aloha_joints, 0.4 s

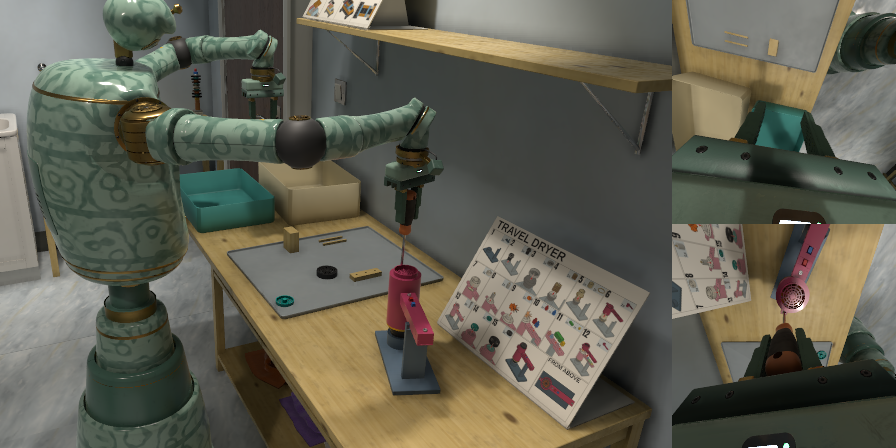R joints 100 52 -96 71 130 -110 130, 542 -404 312, 0 0 -100, -97 -25 0, 33. L joints 111 47 -93 104 144 -118 8, 444 224 391, 0 -1 -100, -100 -1 0, 50. Torso joints 414. Base. Camera -168 -1437 792, 43 82 -38, 89 -45 3
[1.941, 0.826, -1.632, 1.823, 2.508, -2.054, 0.131, 0.46, 1.751, 0.903, -1.673, 1.231, 2.263, -1.920, 2.262, 0.30, 0.414, 0.000, 0.000, 0.000]

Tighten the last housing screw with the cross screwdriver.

[1.941, 0.826, -1.632, 1.822, 2.508, -2.054, 0.131, 0.46, 1.718, 0.900, -1.599, 1.226, 2.257, -1.978, 1.886, 0.21, 0.414, 0.000, 0.000, 0.000]
